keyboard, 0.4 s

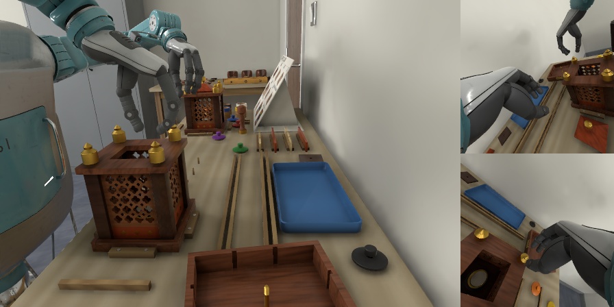R -128 109 453, 0 100 0, 97 0 -22, 27, tips 15 26 124, 24 67 125, 6 68 125. L -112 97 719, -1 93 -37, -69 26 68, 29, tips 15 -25 125, 24 -69 125, 6 -69 125. Base. Camera 1153, -2 34 94, 100 5 0

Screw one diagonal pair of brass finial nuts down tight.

R> r6 q27 z2 middle 0 1 0
